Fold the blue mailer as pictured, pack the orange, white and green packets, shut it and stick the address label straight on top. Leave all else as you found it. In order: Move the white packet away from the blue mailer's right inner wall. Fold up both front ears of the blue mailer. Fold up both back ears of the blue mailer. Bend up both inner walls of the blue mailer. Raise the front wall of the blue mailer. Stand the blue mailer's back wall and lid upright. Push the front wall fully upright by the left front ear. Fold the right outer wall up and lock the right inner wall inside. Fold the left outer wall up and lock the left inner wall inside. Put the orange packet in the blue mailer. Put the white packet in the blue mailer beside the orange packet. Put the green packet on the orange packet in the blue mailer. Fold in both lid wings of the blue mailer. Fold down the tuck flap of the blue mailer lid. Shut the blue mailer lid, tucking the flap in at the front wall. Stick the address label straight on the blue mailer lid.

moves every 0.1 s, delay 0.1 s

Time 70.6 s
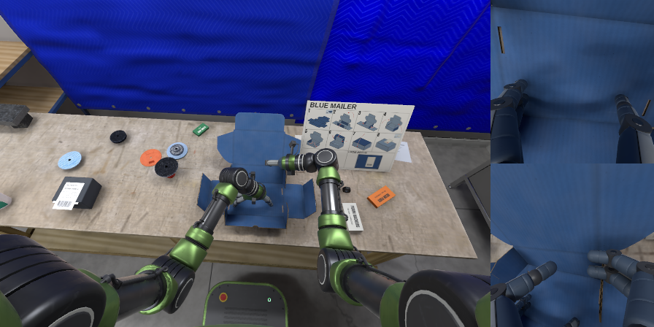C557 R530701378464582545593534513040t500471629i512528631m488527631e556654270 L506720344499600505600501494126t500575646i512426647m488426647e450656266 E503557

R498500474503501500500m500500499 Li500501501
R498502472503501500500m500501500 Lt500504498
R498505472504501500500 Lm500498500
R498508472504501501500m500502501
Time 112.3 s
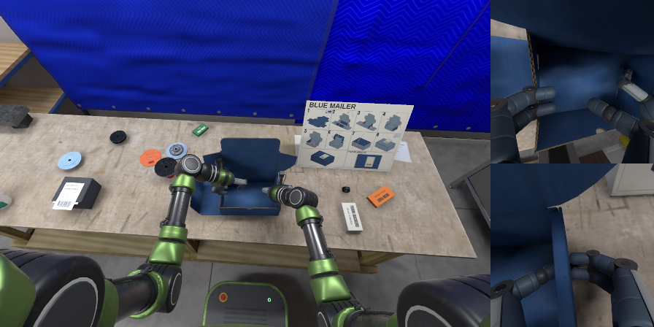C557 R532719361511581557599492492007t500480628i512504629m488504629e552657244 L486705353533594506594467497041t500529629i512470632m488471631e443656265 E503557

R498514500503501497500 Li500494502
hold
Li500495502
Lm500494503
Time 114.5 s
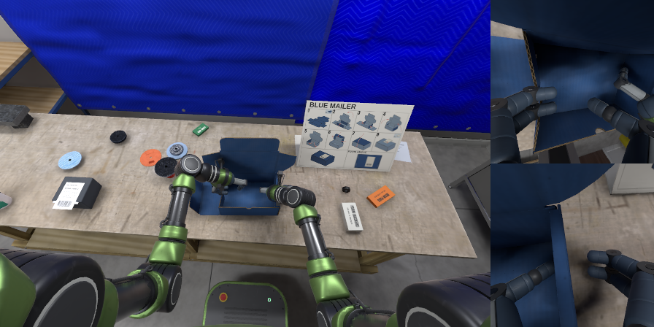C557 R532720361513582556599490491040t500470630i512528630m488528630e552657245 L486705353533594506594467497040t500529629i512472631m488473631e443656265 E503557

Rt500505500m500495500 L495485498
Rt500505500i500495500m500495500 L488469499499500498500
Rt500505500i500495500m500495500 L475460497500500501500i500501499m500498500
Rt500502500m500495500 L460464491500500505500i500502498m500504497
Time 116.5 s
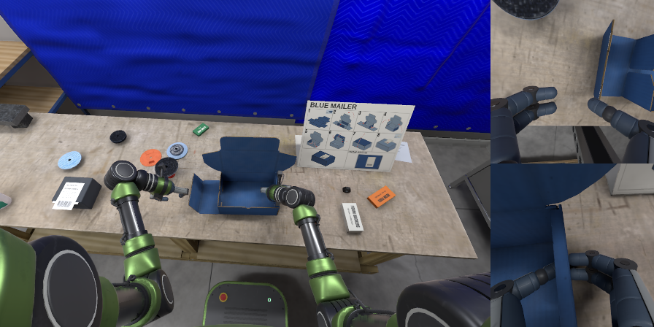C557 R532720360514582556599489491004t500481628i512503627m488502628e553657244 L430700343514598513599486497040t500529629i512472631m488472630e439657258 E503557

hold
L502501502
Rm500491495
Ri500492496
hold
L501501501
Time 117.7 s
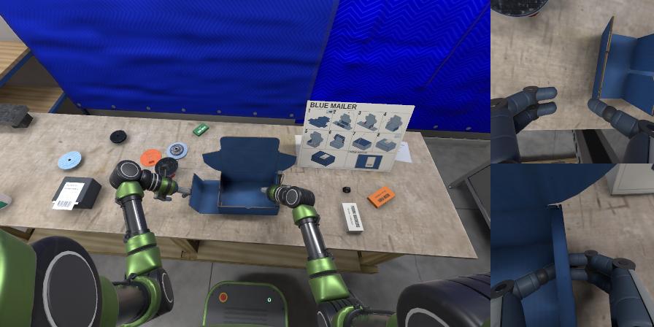C557 R533720361514582556599489490004t500481628i512502628m488502628e553657244 L435706345517598510599484496040t500529629i512472631m488472630e439657260 E503557

L539530503493502494500
L541526501494501495500
L540523500494500496500
L537522499495500497500
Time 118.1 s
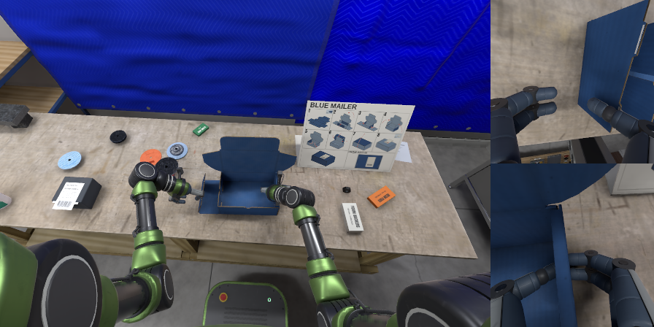C557 R533720360514582556599489490004t500481628i512502628m488502628e553657244 L447715345522597503597478496040t500529629i512472631m488472630e440657262 E503557

L528522499496500499500
L519523500498500501500t500501501
L513518500
L510511500
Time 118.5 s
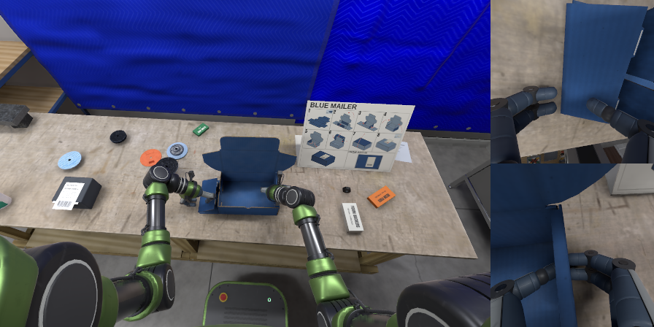C557 R532720360514582556599489490004t500481628i512502628m488502628e553657244 L453720345523597499597477497039t500528629i512472631m488472630e440657263 E503557

L510505500t500502501
L509502500500500500500t500503501
L507498500501500497500
L504493500501500493500
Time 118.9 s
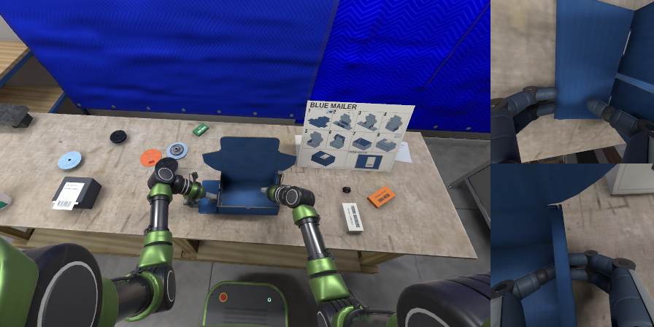C557 R533720360514582556599489490004t500481628i512502628m488502628e553657244 L456722345523597499597477497040t500528629i512471631m488471630e441657263 E503557

L502490500502500490500
L501488500502500488500t500502501
L501485500502500484500t500498500m500502499
L502482500501501479500t500496499i500504499m500504499
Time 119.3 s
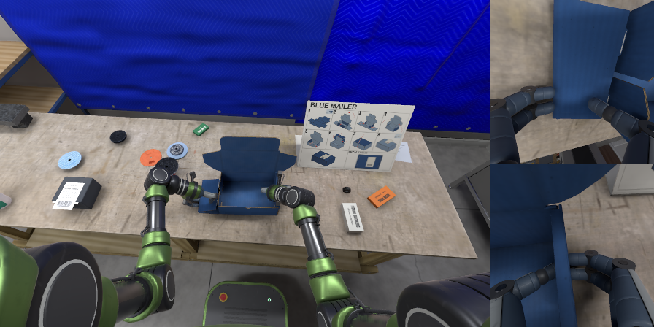C557 R533720360514582556599489491004t500481628i512502628m488502628e553657244 L457718345534594501594466496043t500530630i512469631m488469631e440657262 E503557

L502478500501501475500m500504499
L504476500501501473500
L507474500501501474500t500498499
L511472500502501475500
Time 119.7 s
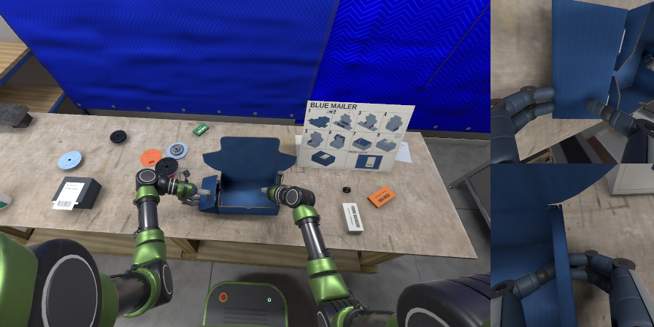C557 R533720360514582556599489491004t500481628i512502628m488502628e553657244 L458711345557582502582443495040t500526629i512469631m488469630e438656265 E503557

L517473499502502479500i500504499
L524475499503501485500t500499500i500504499
L531480499503501494500
L537485499503500503500
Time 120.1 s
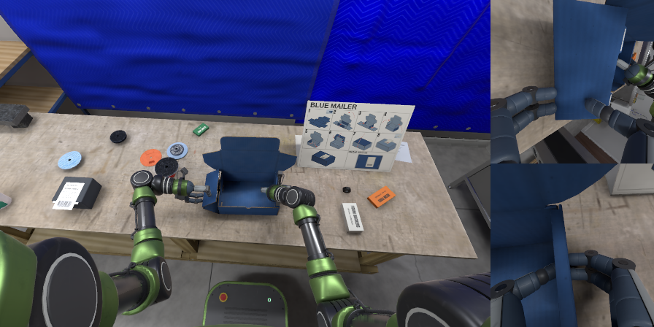C557 R533720360514582556599489491004t500481628i512502628m488502628e553657244 L463703344571571503571429493034t500525628i512473629m488474628e438656265 E503557

L540493499503499513500t500504501i500499501m500498502
L538500499503498520500i500497503m500496504
L528504499503498518500t500504501m500494505
L517505500i500494504m500492506
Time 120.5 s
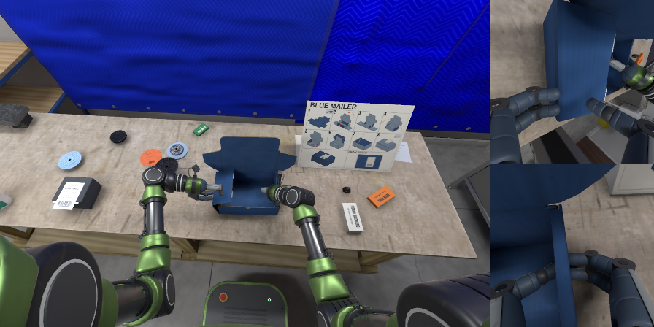C557 R533720361514582556599489490004t500481628i512502628m488502628e553657244 L473700344558581506581442491034t500528629i512477628m488478627e441657259 E503557

Li500493505m500490507
Li500492504m500488507
Li500491504m500487507
Li500490504m500486507
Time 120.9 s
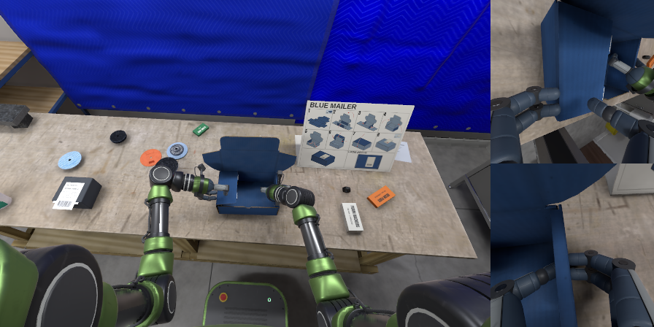C557 R532720361514582556599489490004t500481628i512502628m488502628e553657244 L475700344554584507584446491037t500529629i512472631m488478627e442657257 E503557

L502507501501500501500i500497501m500484508
L504509507507498509500i500502499m500491504
L506513514514496518500i500504498m500500499
L507518520519495523500i500504498m500507496
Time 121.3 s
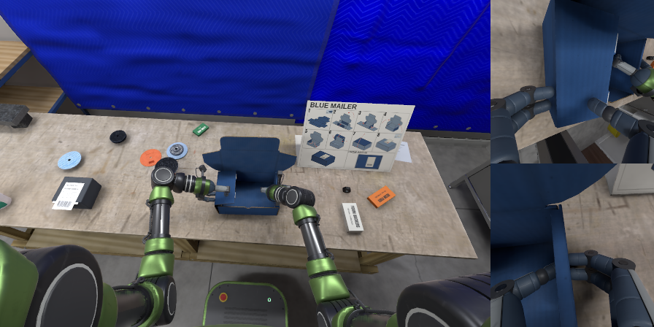C557 R533720360514582556599489491004t500481628i512502628m488502628e553657244 L475703345548587512587453490045t500529629i512470631m488464635e442657255 E503557

L506522525521494525500i500504499m500508496
L504524526521493523500
L503525528521493521500
L502525527520493517500
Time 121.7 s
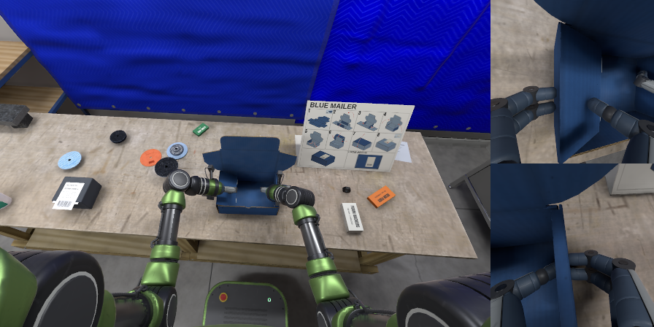C557 R533720361515582556599489490004t500481628i512502628m488502628e553657244 L476710354524591534597478489040t500529629i512473630m488471631e443657251 E503557

L501525526519493514500
L501518519514495509500
L501511512t500500501
L500505506i500499501
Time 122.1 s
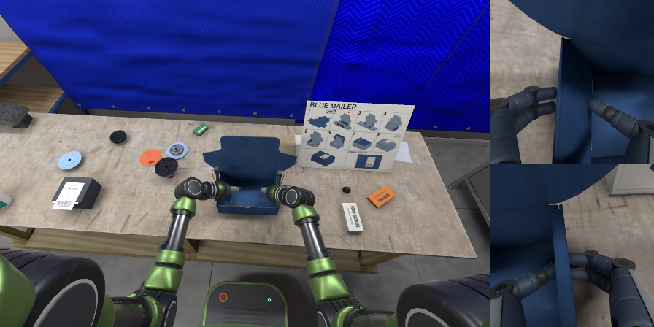C557 R533720361515582556599489490004t500481628i512502628m488502628e553657244 L476716360512586549599491492040t500529629i512473630m488471631e442657250 E503557

hold
Li500499500
hold
Li500505500m500504500
L500501504503501500500i500505500m500505500
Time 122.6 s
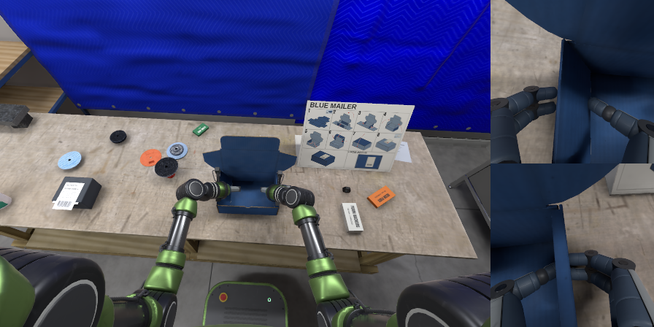C557 R533720361515582556599489490004t500481628i512502628m488502628e553657244 L476717361511585551599492492040t500529630i512473631m488472631e442657249 E503557

L500502507505501500500i500505500m500505500
L499502508505501500500i500500499m500505500
L499503506t500495498i500503499m500503499
L498503504t500486493i500509496m500508496
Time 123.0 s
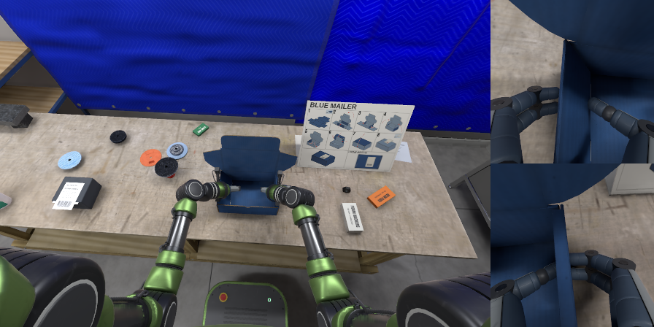C557 R533720361515582556599489490004t500481628i512502628m488502628e553657244 L476717362511583554599492491036t500529630i512476631m488476631e442657249 E503557

L497503503t500478487i500515493m500513493
L497502502t500479487i500515493m500514493
L498501501t500481489i500515494m500514495
Lt500485492i500514496m500513497
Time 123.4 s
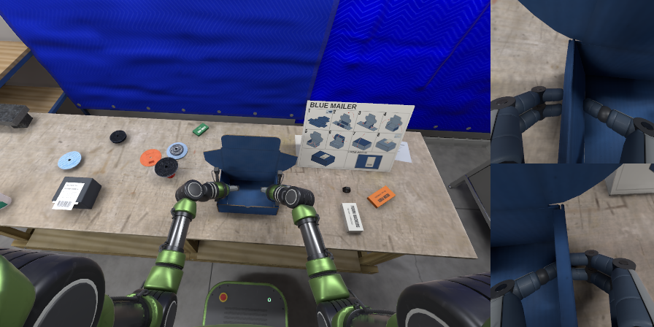C557 R533720360515582555599489490004t500481628i512502628m488502628e553657244 L475718363511583555599493491018t500518625i512483627m488483626e442657249 E503557

Lt500486492i500514496m500513497
Lt500486493i500514496m500513497
Lt500486491i500514495m500513496
Lt500486491i500514495m500513496
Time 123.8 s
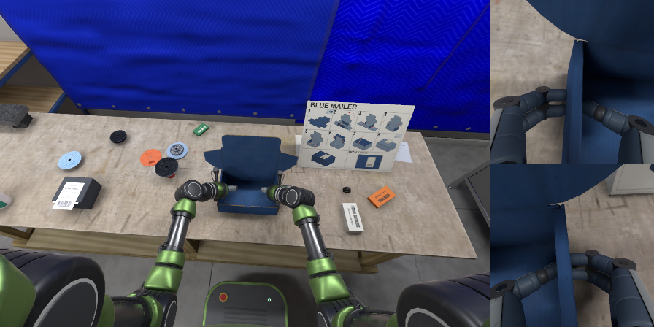C557 R533720360515582556599489490004t500481628i512503628m488502628e553657244 L474718363510583555599494491010t500514626i512487627m488487627e443657249 E503557

Lt500487491m500513496
Li500513495
hold
Lt500489492i500511495m500510497
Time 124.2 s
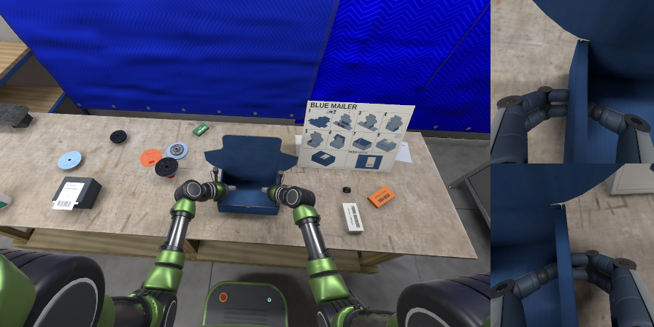C557 R533720360515582556599489490004t500482628i512503628m488502629e553657244 L474718363511583555599494491006t500511626i512489627m488488627e443657249 E503557

L505503499500500499500t500493495i500509497m500507499
L505507499501500499500t500496497i500506499m500504500
R499513498 L504511499502498502500t500500499i500503500m500502501
L504513499503496505500t500501500i500502500m500501502
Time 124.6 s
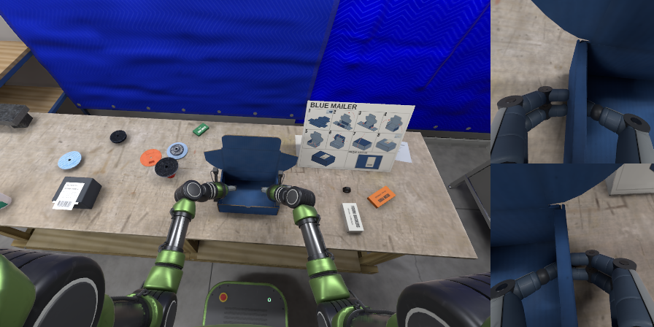C557 R533720361515582556599489490004t500482628i512503628m488503629e553657244 L474718363511582556599493491006t500512627i512489628m488488628e443657249 E503557

L504514499503494508500t500502500m500500501
L503515499503493509500i500501501
L503515499503493510500i500500501
L504514499503493510500t500499500i500502501m500502501
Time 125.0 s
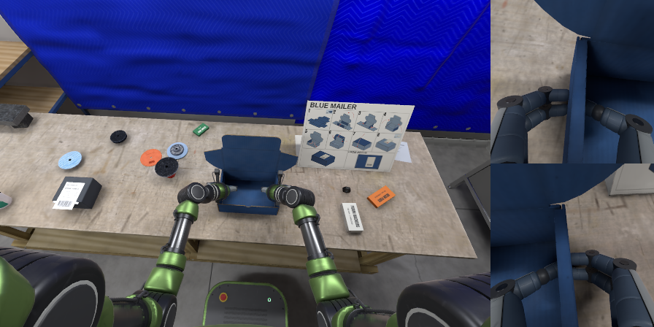C557 R533720361515582556599489490004t500482628i512503628m488503629e553657245 L474719364504581558600499494008t500514627i512489628m488488628e443657249 E503557

L504514499503494508500
Li500501501
hold
L504513500503495505500t500499500i500501500
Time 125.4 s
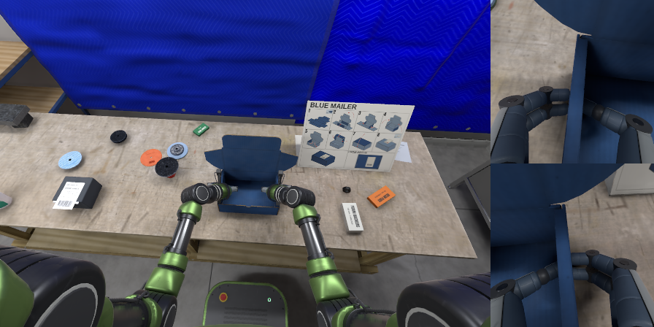C557 R533720361515582556599489490004t500482628i512504628m488503629e553657245 L474720364499581558600503497007t500514627i512490629m488489629e443657249 E503557

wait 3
L504509499502496504500
L503505499500496504500t500494497i500505498m500505498
L502502500499497503500t500488493i500510496m500510495
L501499500499498502500t500483488i500514493m500514492
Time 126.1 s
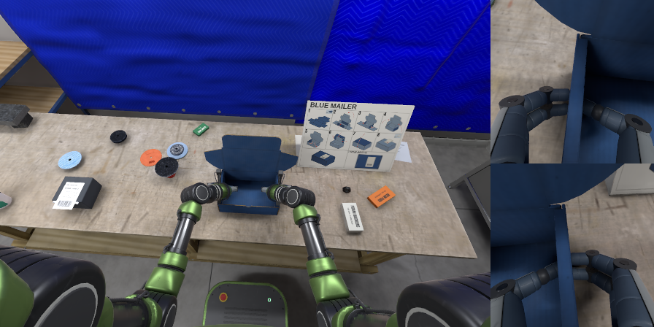C557 R533720361515582556599489490004t500482628i512503628m488503629e553657244 L474720363499582557600503497004t500512627i512490629m488490629e443657249 E503557

L500498500i500514492
Lt500484488i500515491m500515491
L500499500
L500501500i500515492
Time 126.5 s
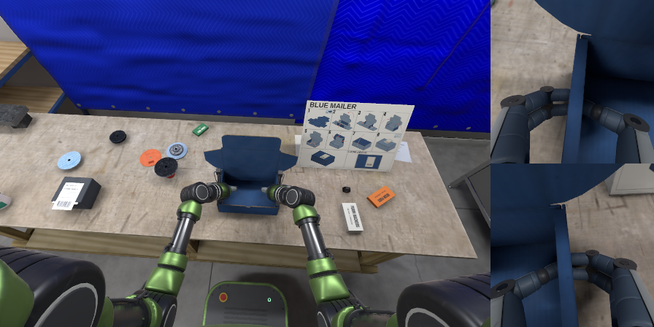C557 R533720360514582556599489490004t500482628i512503628m488503629e553657244 L473719363498583556600504497003t500511627i512491629m488490629e442657249 E503557

L500505500502499500500
L500509501504499500500
L500512501505499501500
L500514500505498502500
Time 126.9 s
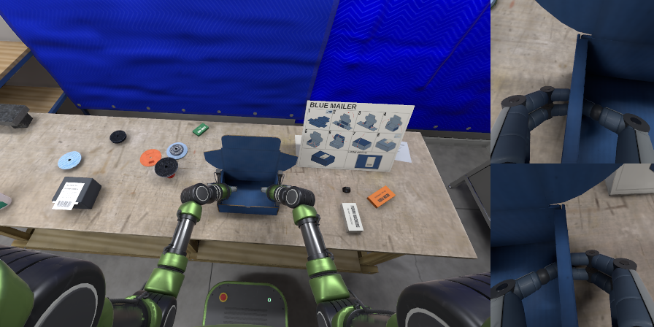C557 R533720361515582556599489490004t500482628i512503628m488503629e553657244 L473720363498581558600504498003t500511627i512491629m488491629e442657248 E503557

L500515500
hold
hold
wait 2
R499514498t500507496i500495498m500495497 L500515500t500491494i500508496m500508496
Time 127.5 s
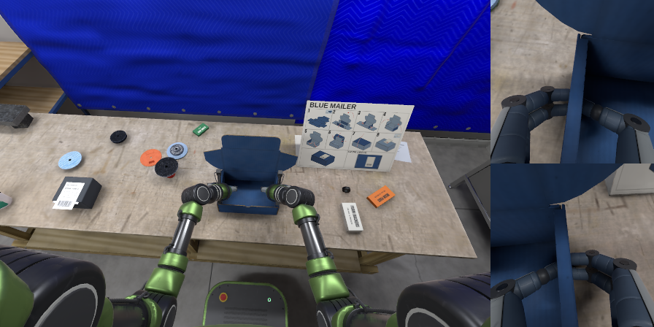C557 R533720361515582556599489490004t500482628i512503628m488503629e552657245 L473720364497581558600504499003t500511627i512491629m488491629e442657249 E503557

Rt500501500i500499500m500499500 L500516500t500500501i500501500m500501500
R499515498t500499500i500501500m500501500 Lt500501500i500499500m500499500
Rt500497500i500503500m500503500 Lt500502500i500497500m500497500
R499515499t500496499i500504500m500504500 Lt500503500i500496500m500496500
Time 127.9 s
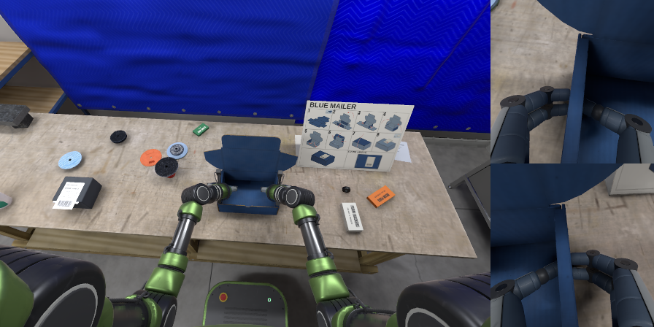C557 R533720361515582556599489490008t500480629i512505628m488504629e553657245 L473720364497582558600504499007t500513627i512490629m488489629e442657250 E503557

Rt500492500i500513501m500513501 Lt500509501i500489501m500490501
Rt500487504i500522501m500522501 Lt500518502i500484501m500484501
Rt500491501i500519501 Lt500515502i500486501
Rt500496500i500512501m500513501 Lt500507502
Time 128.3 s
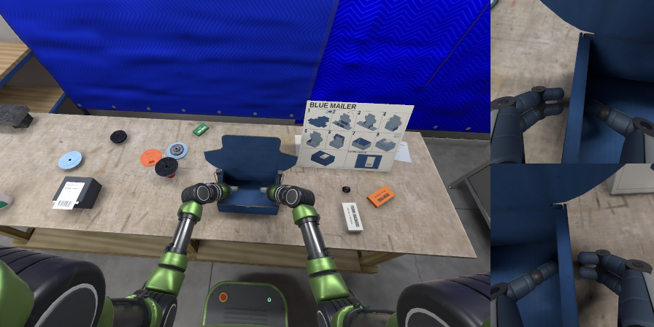C557 R533720361514582556599489490037t500469631i512523630m488522630e553658245 L473720364497582557600504499035t500528629i512476630m488476630e442657250 E503557

Rt500502499 Lt500501501
Ri500502501
hold
R500514500 L501514501
R500508500 L501510501
R500502500 L501504500
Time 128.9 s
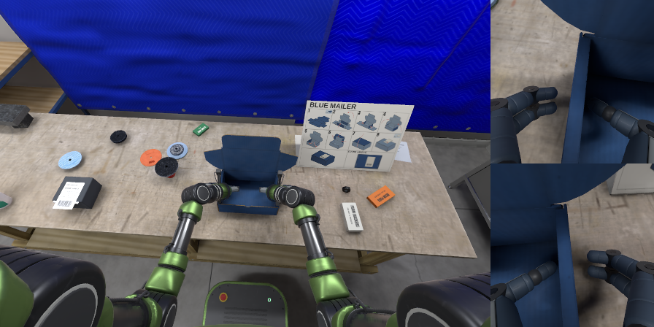C557 R533720361514582556599489490040t500471630i512528631m488528631e553658245 L473720364497582557600504499039t500529630i512473630m488472630e442657250 E503557

R500496500 L501499500
R499489499504500499500 L501493500504500501500
R497481495497499504500 L501485498499501499500
R494474490489498510500 L502477495492503497500
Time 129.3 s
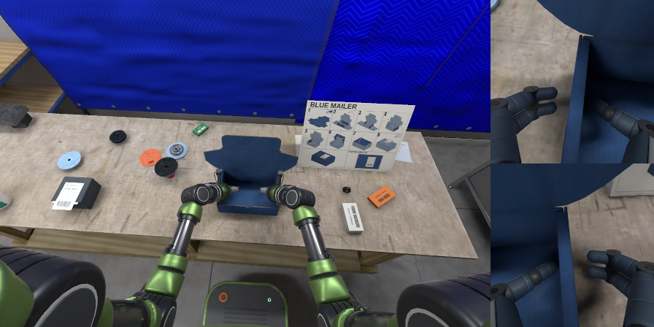C557 R532718359515581557599489490040t500471630i512528631m488528631e553657241 L473719362497581558600505499039t500529630i512472630m488472630e442657246 E503557

R493469486483497515500 L502469490485506493500
R493467483480496518500 L503465486479508490500
R493465481479494519500 L503464482476508487500
R492465478479494520500 L505465480475508485500
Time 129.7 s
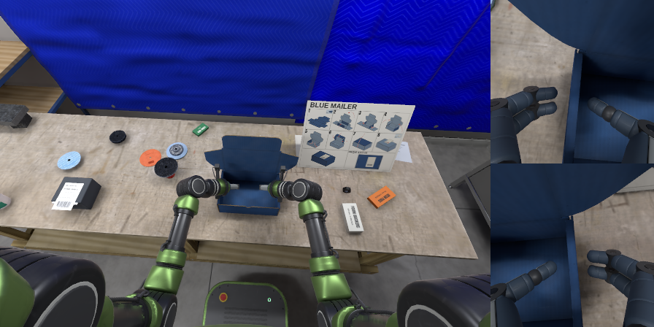C557 R530709356500590543600503494040t500471630i512528631m488528631e552657245 L474710359506589545600497493039t500529630i512472630m488472630e442657251 E503557

R489469477479494521500 L507468477474507484500
R485475477478495521500 L510472475474506483500
R481481478478496521500 L515478475474505482500
R479486480478496519500 L517484476475504483500
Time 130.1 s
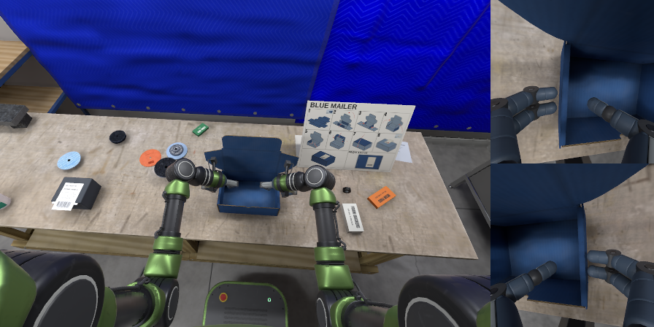C557 R526700348478595521597524497040t500471630i512528631m488528631e553657250 L477701352524595519597477489039t500529630i512472630m488472630e443657258 E503557

R484492485484497514500 L514490483481503487500
hold
L504498495
R499499498
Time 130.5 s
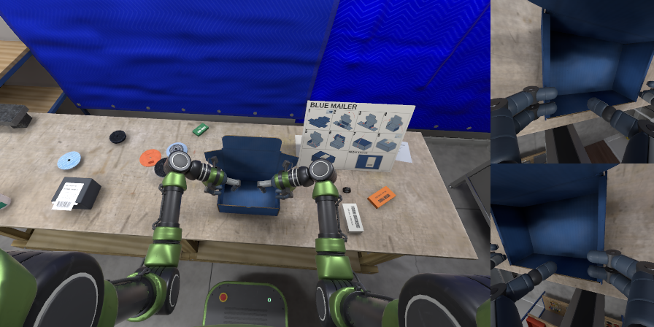C557 R521697343463593505593537494040t500471630i512528631m488528631e553657253 L481697346537593499593463492039t500529630i512472630m488472630e443656262 E503557

R499499498499500501500
hold
R500500499 L500500499
hold
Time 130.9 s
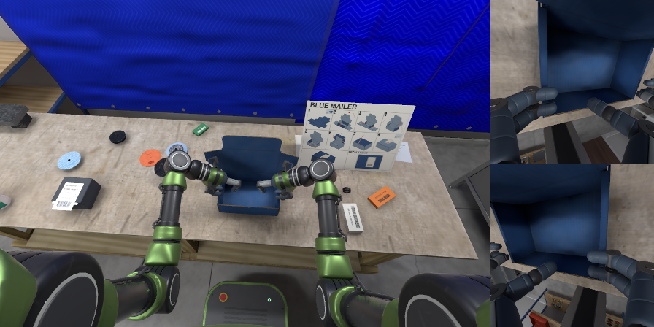C557 R520697343462593504592538494040t500471630i512528631m488528631e553657254 L481697346537593498592463493039t500529630i512472630m488472630e443657262 E503557

hold
R500501499
R500501498 L499500498
hold
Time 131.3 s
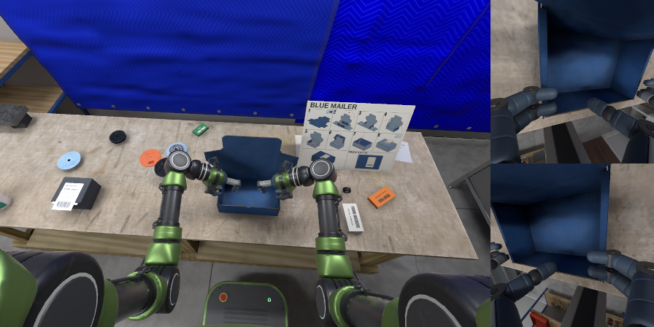C557 R520697343462593504592538494040t500471630i512528631m488528631e553657254 L481697346537593498592463492039t500529630i512472630m488472630e443656262 E503557

hold
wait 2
R502504499 L501504499
R502509499 L502508499
R502512499 L503512498
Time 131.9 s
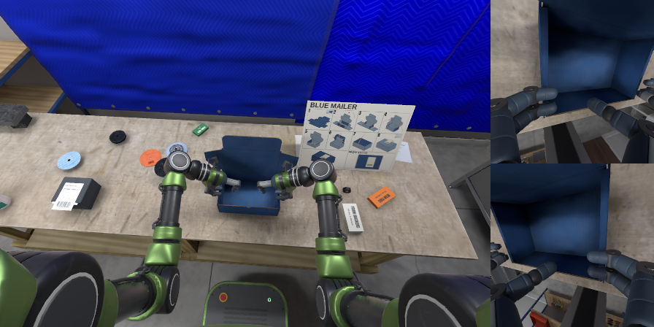C557 R521698343462593504592538494040t500471630i512528631m488528631e553657254 L481698346537593499592463493039t500529630i512472630m488472630e443657262 E503557

R500514499 L503514498
R499513499 L503514498
R498513499 L503513499
R497513499 L502512499i500499501m500499501
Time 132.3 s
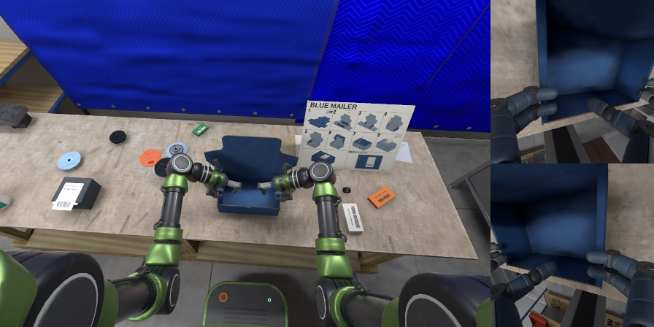C557 R521701344463593504592538494038t500471630i512526630m488526629e553657254 L482701346537593499593463492039t500529630i512473629m488473629e443657262 E503557

R497513499m500503502 L503512499i500498502
R496513499i500503502 Lm500497504
Ri500504503m500504504 Li500497503
Rm500505505
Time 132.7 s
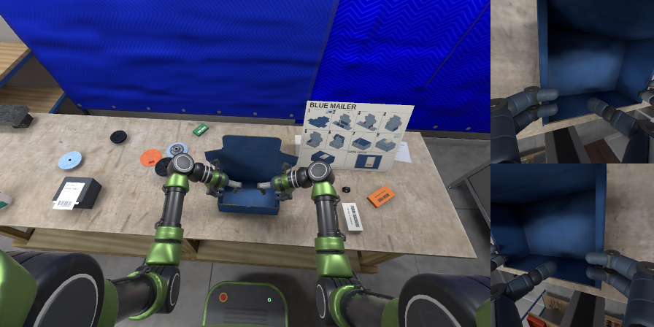C557 R521702345465593505593536494038t500471630i512526628m488525628e553657256 L482702348535594500593465492038t500529630i512474629m488474628e443657264 E503557

R497512499i500505505 Li500496504m500496505
Rm500505506
R497511499i500506505m500506506 Li500496504m500496506
R498507499499500503500i500506505m500506506 L502507499i500496504m500496506
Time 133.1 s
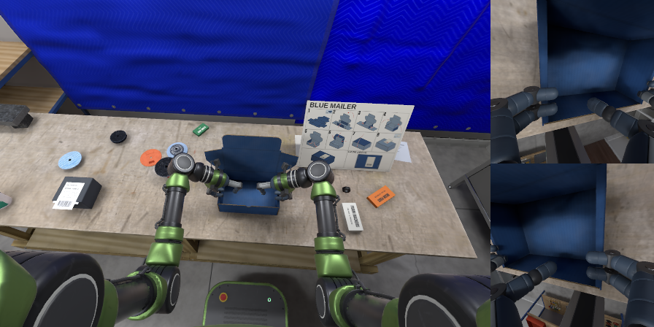C557 R521702345465594505593535494038t500471630i512526629m488526628e553657256 L482702348535594500593465492038t500529630i512473630m488473629e443657264 E503557

R499503499m500507506 L501502499m500495506
R500497499i500506504 L500496499i500495503
R501492499m500506505 L499491499
R501491499 L499490499
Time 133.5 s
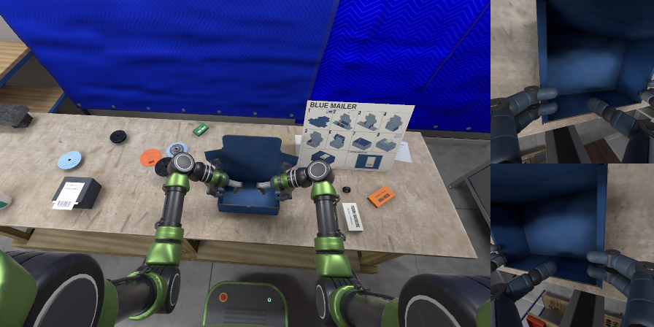C557 R521700344465594504593535494041t500471630i512529632m488528632e553657255 L482700346535594499593465492040t500529630i512471632m488472632e443657262 E503557

Li500498500m500497501
Ri500499499m500502501 Li500502498m500500498
Ri500497497m500497497 Li500503498m500502497
Ri500496497m500496496 Li500503498m500503497
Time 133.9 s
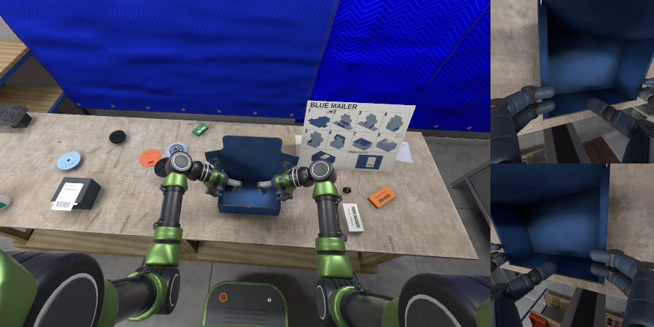C557 R521699343463593504593537494044t500471630i512531633m488532635e553657253 L482698346537593498593463493042t500529630i512470632m488469633e443657261 E503557

Rm500496496 Lm500502498
R501498500500500499500 L499498500500500501500
R509488500500500495500 L493488502501499505500
R517478500500500491500 L488478502501499509500
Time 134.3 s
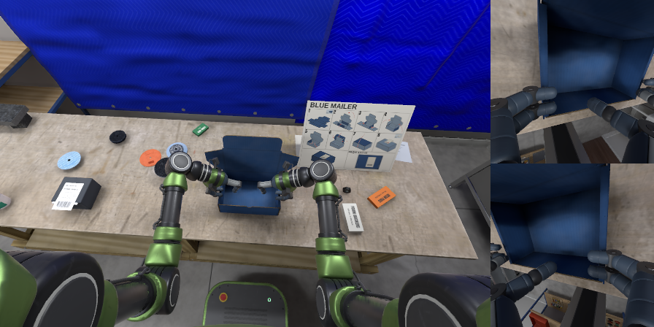C557 R521698343463593504593537494040t500471630i512528631m488528631e553657254 L482698346537593498593463493040t500529630i512472631m488472631e443657262 E503557

R517478500 L488478502
R512485500500500494500 L492485500
L496494499500500503500
R502498499
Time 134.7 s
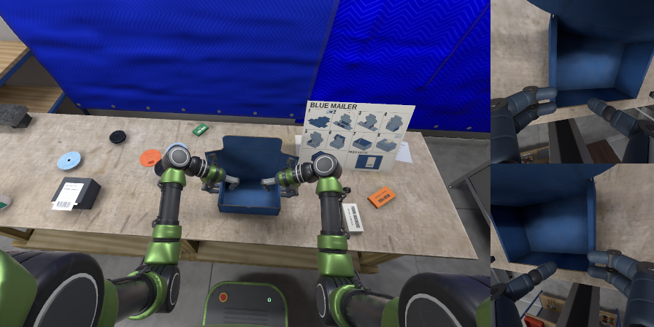C557 R526693344470595504595530494040t500471630i512528631m488528631e553657255 L478692347530595500595470493040t500529630i512472631m488472631e443656262 E503557

hold
L500499499500500500500
hold
hold
L500500499
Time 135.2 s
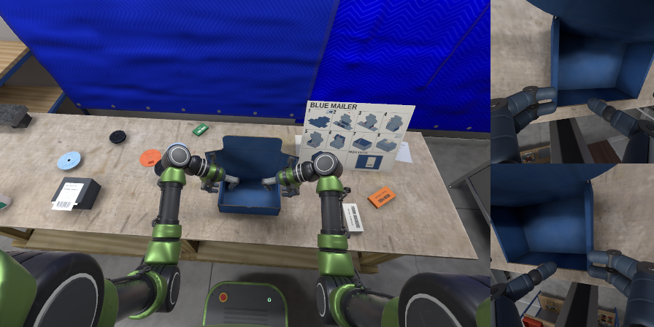C557 R526692343471596504596529494040t500471630i512528631m488528631e553657255 L478692347529596500595471493040t500529630i512472631m488472631e443656262 E503557

R499499499
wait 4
Rt500494506i500505506m500506506
Rt500480514i500519514m500520514
Rt500464516i500535516m500535516
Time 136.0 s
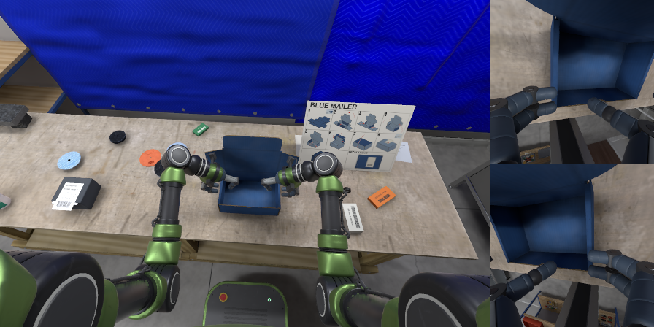C557 R526692343471596504596529494042t500469631i512529632m488529632e553657255 L478692347529596500595471493040t500529630i512472631m488472631e443656262 E503557

Rt500465510i500539509m500538509
hold
Rt500487499m500513499
hold
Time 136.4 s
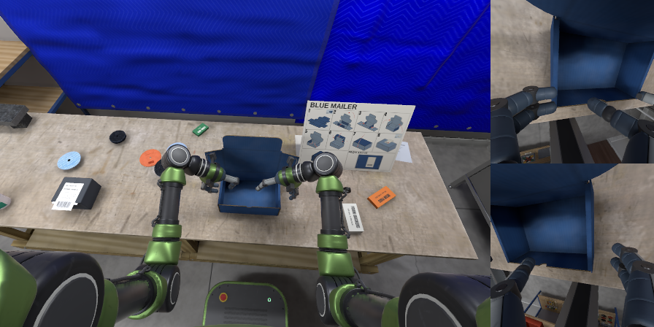C557 R526692343471596504596529494122t500431646i512570647m488570647e553657255 L478692347529596500595471493040t500529630i512472631m488472631e443656262 E503557

Ri500501500
R504500498501501500500t500504500i500495500m500495500 L498499498501500500500
R525503499506506499500t500512500i500487500m500487500 L487496494505500501500
R549506500511512498500t500512500m500488500 L475492488510499502500
